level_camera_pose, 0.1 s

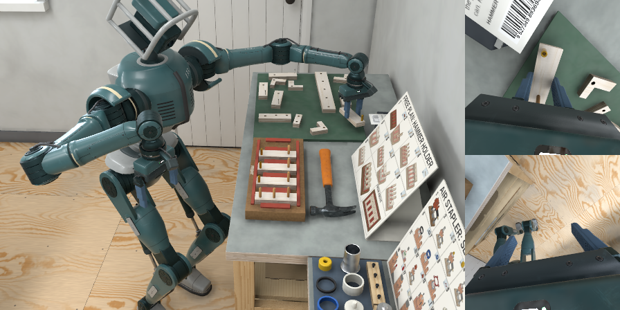R -224 856 1086, 0 100 0, -59 0 -81, 110. L 429 978 1688, 1 100 0, -95 1 -33, 37. Base. Camera 1899, -2 56 83, 100 3 0
R444714522500600500441500419110 L607745672501600500405501467037 B500500500

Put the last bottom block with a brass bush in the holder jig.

L606733672501600500405501470028
